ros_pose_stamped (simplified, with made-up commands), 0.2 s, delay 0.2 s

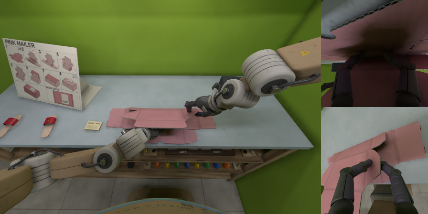R 429 -135 98, 42 27 -86, -28 -87 -41, 0, tips 0 -12 143, 0 2 144. L 422 19 17, 70 -29 -65, 38 93 0, 46, tips 0 31 146, 0 -31 147. Base. Head 0 50. Camera 95 -1 531, 64 0 -77, 0 -100 0
right_pose: {position: {x: 0.4291, y: -0.1353, z: 0.0980}, orientation: {x: -0.948, y: 0.185, z: -0.187, w: 0.181}}
right_gripper: {position: 0.0000}
right_thumb: {thumb_x: 0.0000, thumb_y: -0.0122, thumb_z: 0.1430}
right_index: {index_x: 0.0000, index_y: 0.0023, index_z: 0.1442}
left_pose: {position: {x: 0.4221, y: 0.0193, z: 0.0167}, orientation: {x: 0.176, y: 0.892, z: -0.081, w: 0.408}}
left_gripper: {position: 0.0455}
left_thumb: {thumb_x: 0.0000, thumb_y: 0.0312, thumb_z: 0.1461}
left_index: {index_x: 0.0000, index_y: -0.0309, index_z: 0.1465}
base: {forward: 0.0000, left: 0.0000, turn_left: 0.000}
head: {pan: -0.001, tilt: 0.873}

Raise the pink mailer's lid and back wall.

right_pose: {position: {x: 0.4421, y: -0.1358, z: 0.1037}, orientation: {x: -0.910, y: 0.303, z: -0.079, w: 0.273}}
right_thumb: {thumb_x: 0.0000, thumb_y: 0.0037, thumb_z: 0.1357}
right_index: {index_x: 0.0000, index_y: -0.0258, index_z: 0.1252}
left_pose: {position: {x: 0.4209, y: 0.0203, z: 0.0072}, orientation: {x: 0.176, y: 0.896, z: -0.076, w: 0.400}}
left_gripper: {position: 0.0485}
left_thumb: {thumb_x: 0.0000, thumb_y: 0.0304, thumb_z: 0.1462}
left_index: {index_x: 0.0000, index_y: -0.0352, index_z: 0.1478}
